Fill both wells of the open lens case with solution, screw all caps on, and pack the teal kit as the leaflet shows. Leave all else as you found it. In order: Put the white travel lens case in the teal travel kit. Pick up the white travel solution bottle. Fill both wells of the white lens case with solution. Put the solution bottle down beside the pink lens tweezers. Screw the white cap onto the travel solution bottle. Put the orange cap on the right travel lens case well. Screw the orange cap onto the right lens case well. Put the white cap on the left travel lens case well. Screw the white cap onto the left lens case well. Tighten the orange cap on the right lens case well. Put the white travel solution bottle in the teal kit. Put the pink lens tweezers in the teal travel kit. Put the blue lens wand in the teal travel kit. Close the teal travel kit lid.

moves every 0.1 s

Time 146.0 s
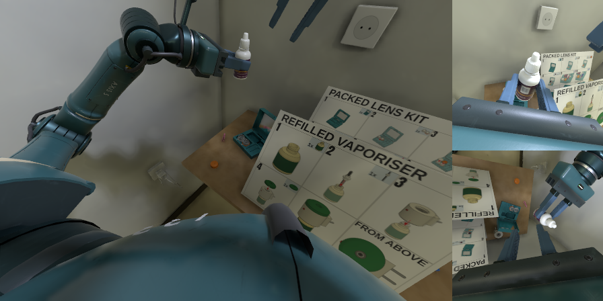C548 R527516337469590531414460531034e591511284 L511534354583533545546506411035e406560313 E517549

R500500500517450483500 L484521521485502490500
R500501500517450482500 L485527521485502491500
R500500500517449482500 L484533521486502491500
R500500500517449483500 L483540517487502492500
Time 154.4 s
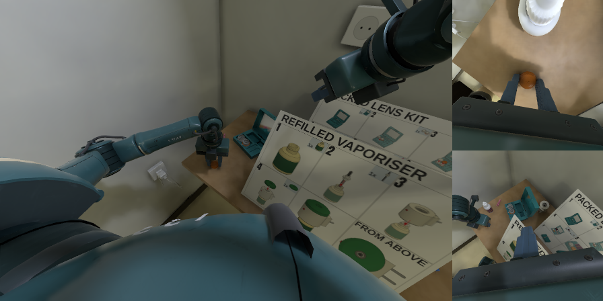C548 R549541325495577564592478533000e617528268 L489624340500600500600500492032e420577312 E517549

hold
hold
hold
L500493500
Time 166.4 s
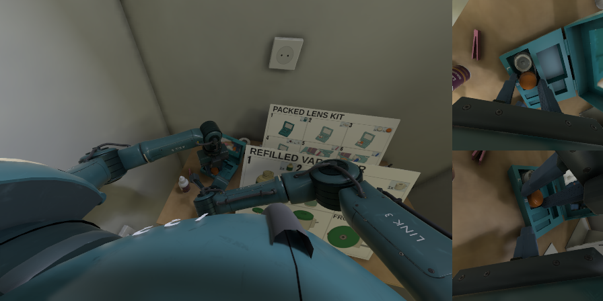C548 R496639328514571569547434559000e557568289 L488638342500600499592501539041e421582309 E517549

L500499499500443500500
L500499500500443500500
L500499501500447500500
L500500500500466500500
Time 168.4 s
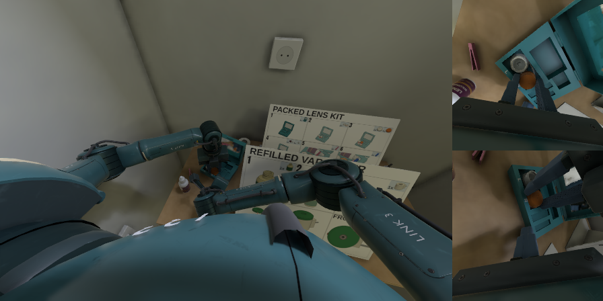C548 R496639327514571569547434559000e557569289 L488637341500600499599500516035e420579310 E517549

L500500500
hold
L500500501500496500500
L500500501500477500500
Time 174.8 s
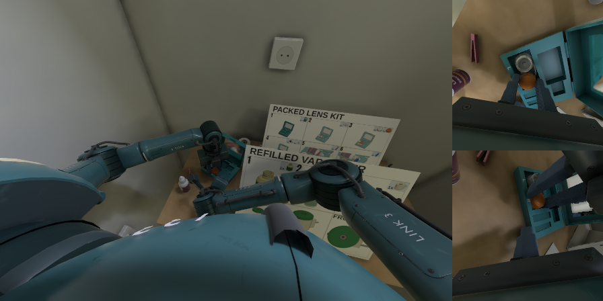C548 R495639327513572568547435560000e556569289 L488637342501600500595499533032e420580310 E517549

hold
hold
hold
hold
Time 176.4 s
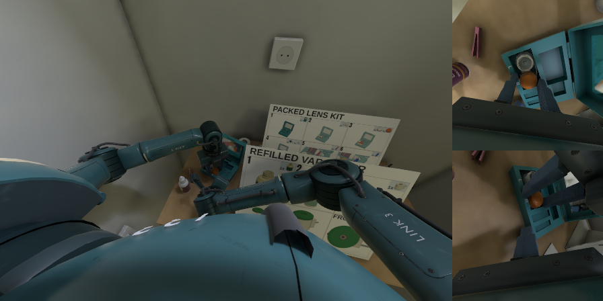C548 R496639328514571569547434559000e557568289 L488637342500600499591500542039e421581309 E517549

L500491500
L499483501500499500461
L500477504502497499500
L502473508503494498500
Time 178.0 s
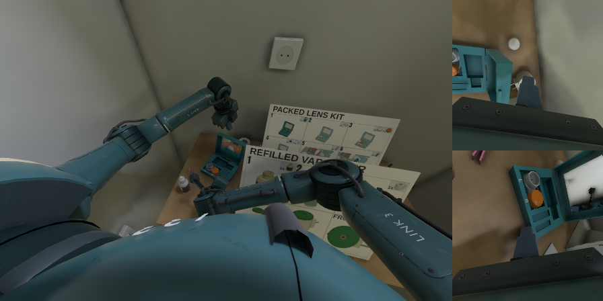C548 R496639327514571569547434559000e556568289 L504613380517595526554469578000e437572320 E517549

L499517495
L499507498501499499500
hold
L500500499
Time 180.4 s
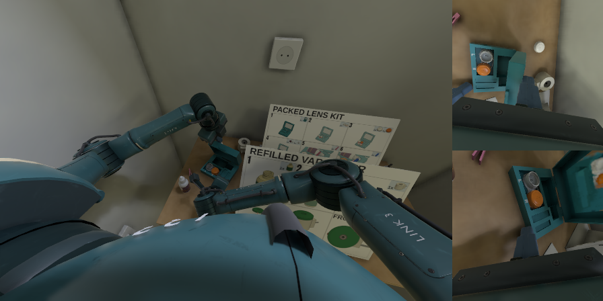C548 R496639328514571569547434559000e557569289 L494613362519594529551466579000e419577311 E517549

hold
hold
hold
hold
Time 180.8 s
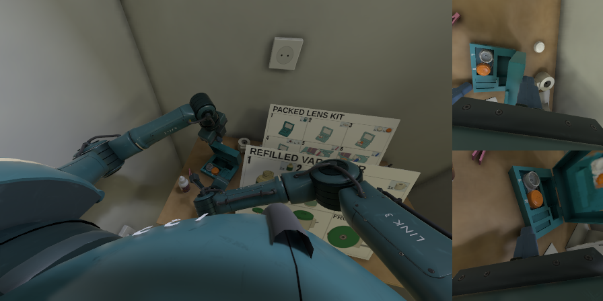C548 R496639328514571569547434559000e557569289 L494613362519594529551466579000e419577311 E517549

hold
hold
hold
hold
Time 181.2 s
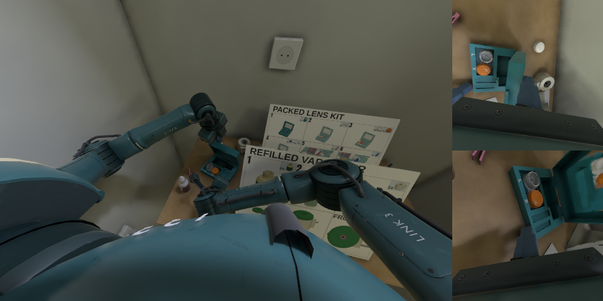C548 R496639328514571569547434559000e557569289 L494613362519594529551466579000e419577311 E517549

hold
hold
hold
hold
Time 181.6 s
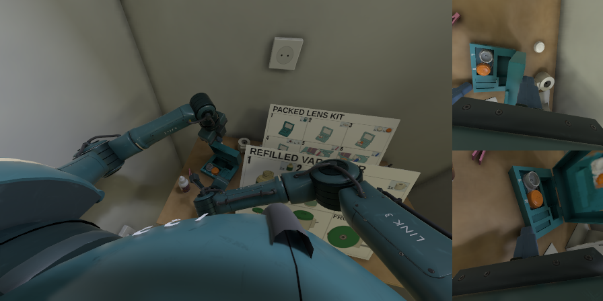C548 R496639328514571569547434559000e557569289 L494613362519594529551466579000e419577311 E517549

hold
hold
hold
hold
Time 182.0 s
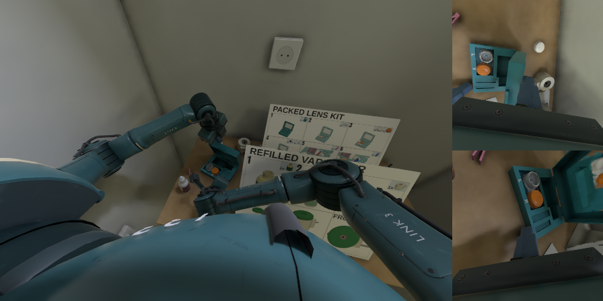C548 R496639328514571569547434559000e557569289 L494613362519594529551466579000e419577311 E517549

hold
hold
hold
hold
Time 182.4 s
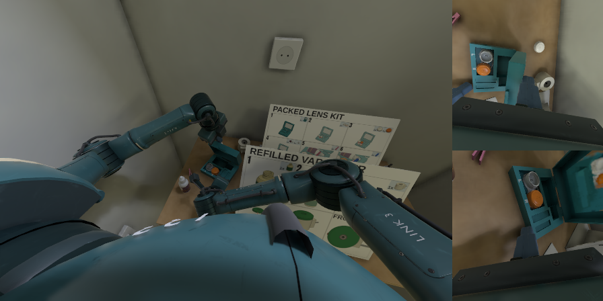C548 R496639328514571569547434559000e557569289 L494613362519594529551466579000e419577311 E517549

hold
hold
hold
hold
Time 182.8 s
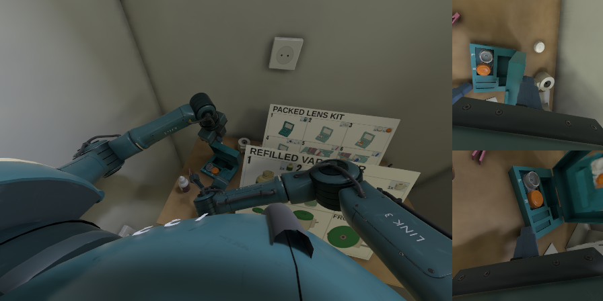C548 R496639328514571569547434559000e557569289 L494613362519594529551466579000e419577311 E517549

L505494507
L509488515500500500540
L513484520500499498540
L517484521501497496540
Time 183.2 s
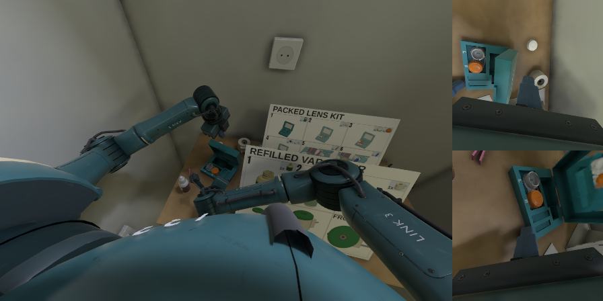C548 R496639328514571569547434559000e556569289 L497609368519594529550465579000e424575315 E517549

L529486523500493495540
L537491524497489496540
L525506517495485497540
L504522508494483497540
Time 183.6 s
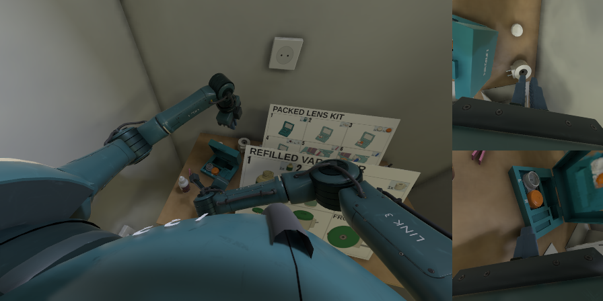C548 R496639327514571569547434559000e556568289 L509606376520594528536466587014e438573319 E517549

L488528505493482498534
L482526507492482499500
L482524508492482501500
L483521507492482501500
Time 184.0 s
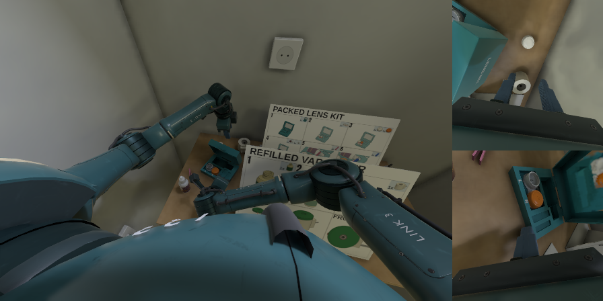C548 R496639328514571569547434559000e557569289 L503617379515596522511476597048e439576318 E517549

L485519507492482501500
L485518507492482502500
L487517507492482502500
L488516507492482503500
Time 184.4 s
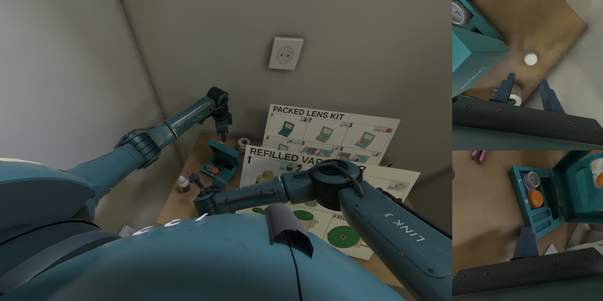C548 R496639328514571569547434559000e557569289 L497625382507599513485488598048e443576318 E517549

L490516506491482503500
L491515504492483503500
L494512503494486502500
L496510501495490502500
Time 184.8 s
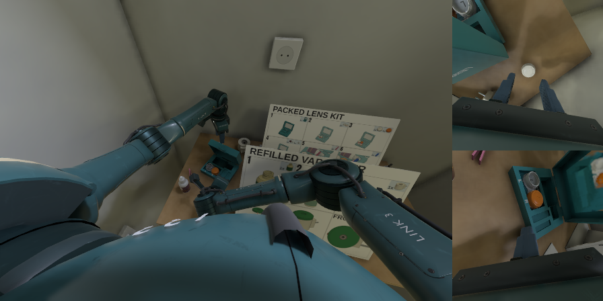C548 R496639328514571569547434559000e557569289 L493632384501600502462498592048e451573320 E517549

L498505501497494501500
L500502500
hold
hold
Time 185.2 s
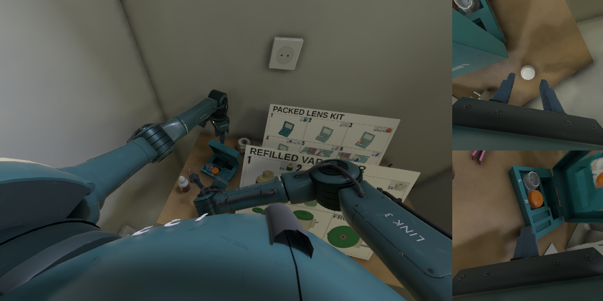C548 R496639328514571569547434559000e557569289 L493633384501600500457501590048e453572321 E517549

hold
hold
hold
L499510501
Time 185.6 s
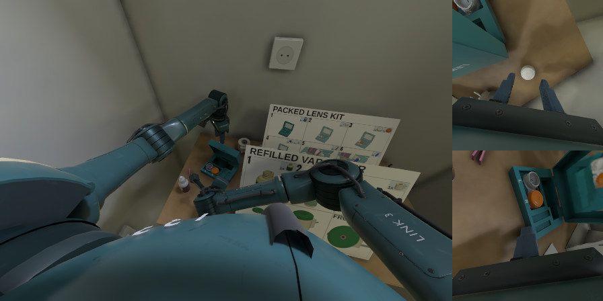C548 R496639328514571569547434559000e557569289 L493633384500600500457500590048e453572320 E517549

L499518501
L500518501
L501513500
L500509500
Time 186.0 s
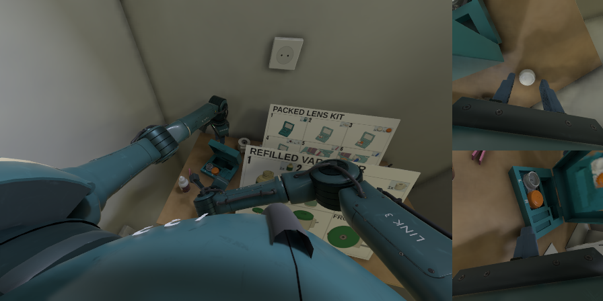C548 R496639328514571569547434559000e557569289 L492640384500600500457500590048e456573320 E517549

L500507500
L500504501
L500502500
L500501500
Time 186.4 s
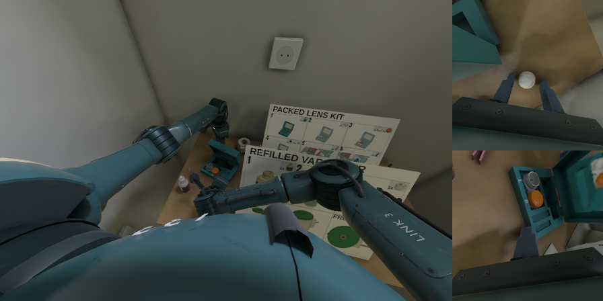C548 R496639328514571569547434559000e557569289 L492642384500600500457500590048e457573320 E517549

L500501500500500500479
hold
hold
hold
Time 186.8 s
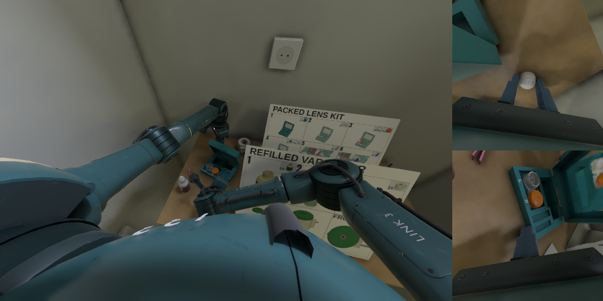C548 R496639328514571569547434559000e557569289 L492642384500600500457500590032e457573320 E517549

hold
hold
hold
hold
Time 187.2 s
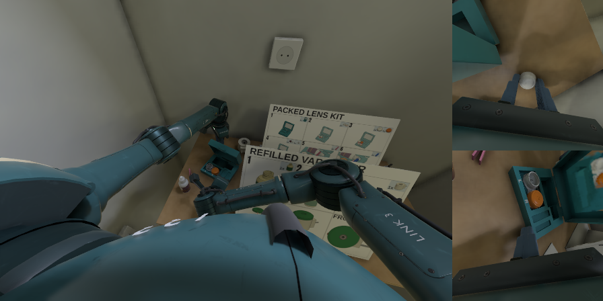C548 R496639328514571569547434559000e557569289 L492642384500600500457500590032e457573320 E517549

L500493500
L499486500
L496479499501502502500
L490474498502504503500
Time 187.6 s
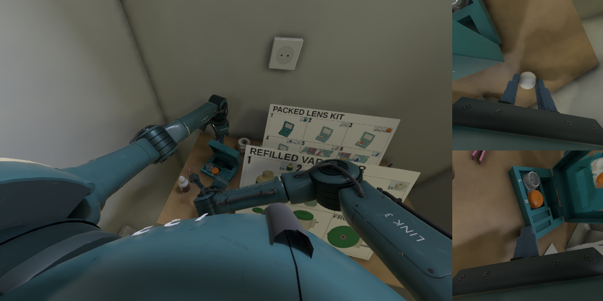C548 R496639328514571569547434559000e557569289 L492637384499600501458499591032e454573320 E517549

L477471493503506504500
L464472487502508505500
L456479481501509504500e451510489
L456486474500509503500
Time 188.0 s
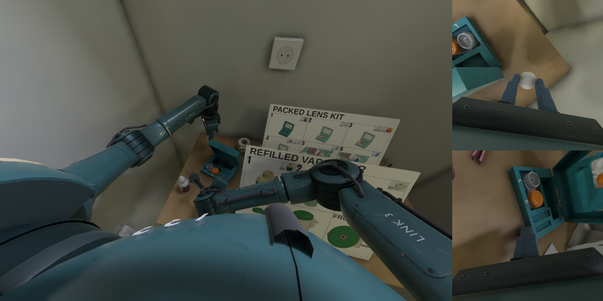C548 R496639328514571569547434559000e557568289 L479625380494600505469493595032e436575318 E517549

L464494464500509502500
L476497456499509501500
L494497452498509500500
L511493452497509499500
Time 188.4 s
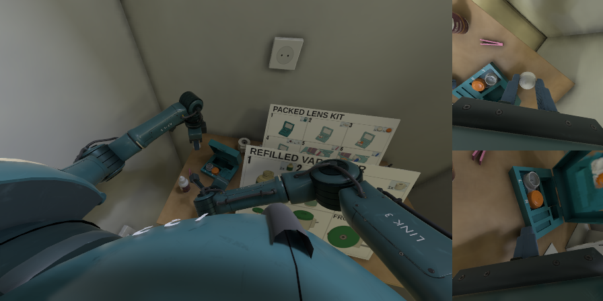C548 R496639328514571569547434559000e557568289 L469623362493600506481493598032e418580309 E517549

L525487455496509497500
L532483461496509496500
L530488475496507496500
L525496487496505497500
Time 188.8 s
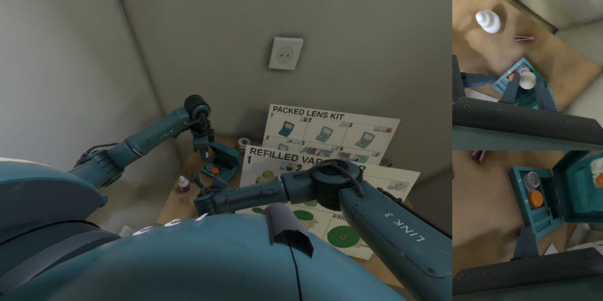C548 R496639328514571569547434559000e557568289 L480617347498600502494498600032e419582308 E517549

L515500496498503498500
hold
hold
hold
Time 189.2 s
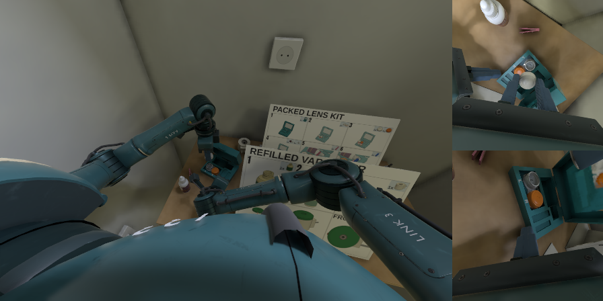C548 R496639328514571569547434559000e557568289 L483617346500600500496500600032e422583308 E517549

L506499508
L511497517
L514496522
L515496524500500500500
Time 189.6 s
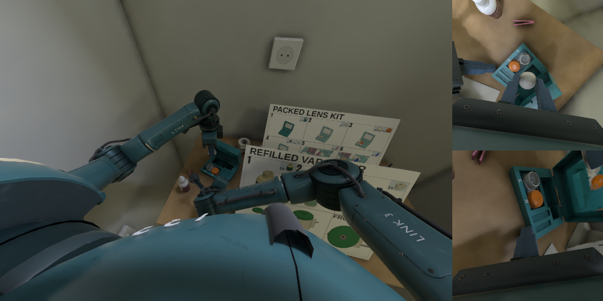C548 R496639328514571569547434559000e556568289 L487616351500600500496500600032e427581312 E517549

L515498524
L514500522
L510502517
L507502512
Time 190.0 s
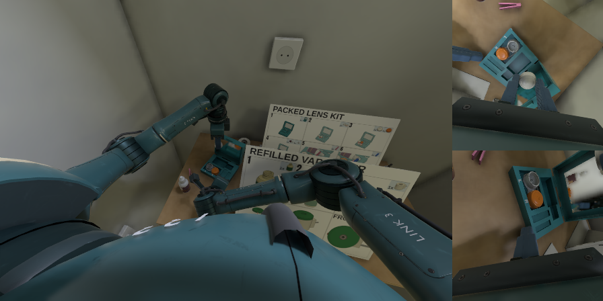C548 R496639327514571569547434559000e556568289 L493616360500600500496500600032e435578316 E517549

L504501506
L502500502
hold
hold
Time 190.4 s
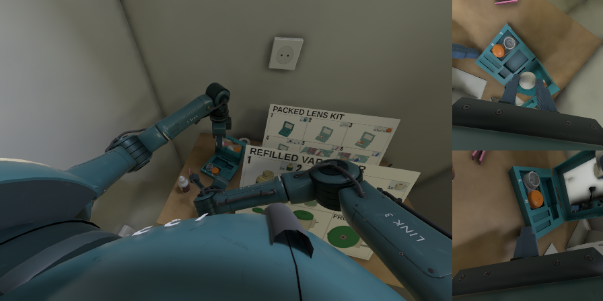C548 R496639328514571569547434559000e557568289 L494616362500600500496500600032e437577317 E517549

hold
hold
hold
hold
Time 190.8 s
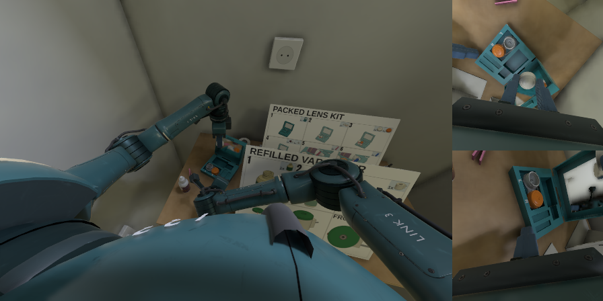C548 R496639328514571569547434559000e557568289 L494616362500600500496500600032e437577317 E517549

hold
hold
hold
L494500491
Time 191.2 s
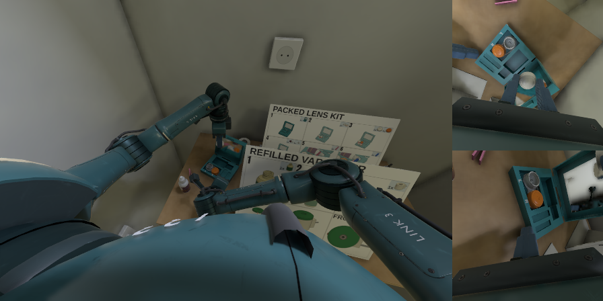C548 R496639328514571569547434559000e557568289 L494616362500600500496500600032e437577317 E517549

L489501483
L488507484500501498500
L489514489500502496500
L485520485500503497500
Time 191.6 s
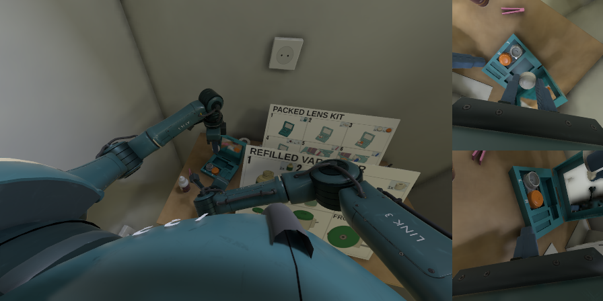C548 R496639328514571569547434559000e557568289 L490618357502600501497499600032e429581313 E517549

L481521478500504499500
L483519479500505502500
L488516485499504504500
L494510492
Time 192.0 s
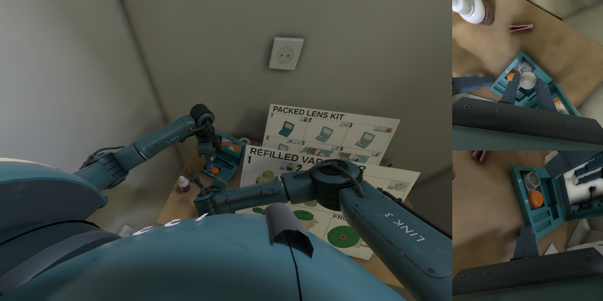C548 R496639328514571569547434559000e557568289 L483627348501600500504500600032e421584307 E517549

L498504497
hold
hold
L499507501499501495490
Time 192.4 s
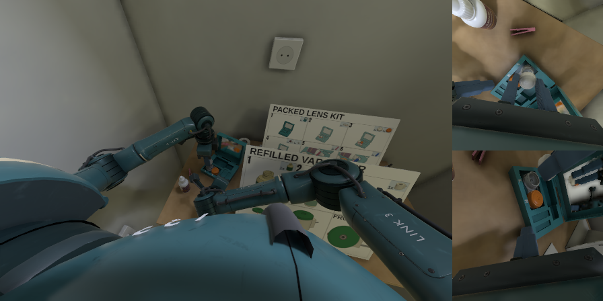C548 R496639328514571569547434559000e557568289 L482628347500600500504500600032e420584306 E517549

L498513501499502489500
L498514500499501486500
L500511500499500486500
L500508500499500490500
